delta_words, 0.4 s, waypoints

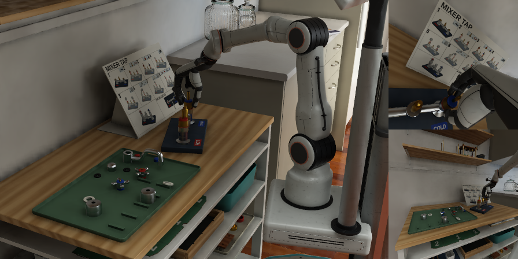R -13 743 1989, 1 100 0, -78 1 63, 38, tips 22 37 177, 33 96 178, 9 96 178, -14 57 94, -31 55 84. Base. Camera 857, 1 40 92, 100 -1 0

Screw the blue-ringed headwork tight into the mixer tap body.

R left 1 up 1 tipnear 1 ccw 25 tipleft 1 open 1t500500500i500500500m500501500r500500500l500500500 B500500500
